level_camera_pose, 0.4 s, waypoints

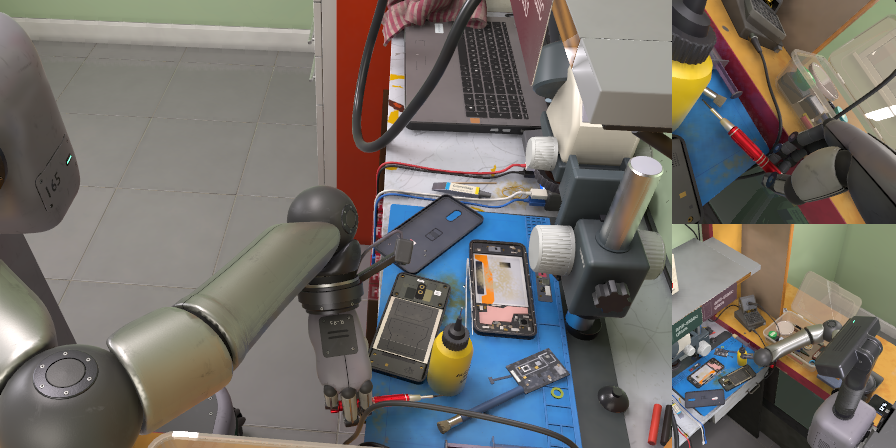R 18 614 352, 4 100 -5, 13 -5 -99, 6, tips 13 29 104, 20 47 105, 5 47 104, -9 37 47. Camera 654, 0 70 71, 100 0 0
R505653338504600495513495401006t500500500i500500500m500500500r500500500

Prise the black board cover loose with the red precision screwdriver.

R510658338504600495513495401000t502517493i498491498m500492496
